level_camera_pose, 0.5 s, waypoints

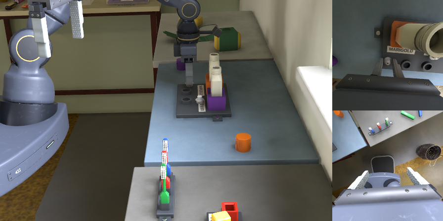R -208 284 946, 0 100 0, -36 0 -93, 110. L 47 588 1504, 0 100 0, -3 0 -100, 27. Camera 625, -2 42 91, 100 4 0
R448571487500600500464500407110 L512647626500600500497500400027

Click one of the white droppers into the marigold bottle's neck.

L512647626500600500497500400000
